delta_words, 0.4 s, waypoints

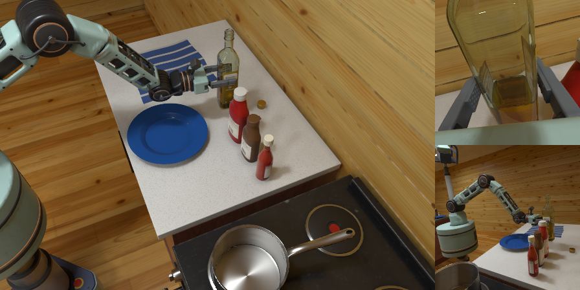R 45 759 902, 97 0 25, 25 0 -97, 61. Camera 943, 0 78 63, 100 0 0

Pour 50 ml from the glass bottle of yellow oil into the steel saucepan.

R left 1 up 2 near 1 tipaway 0 close 10
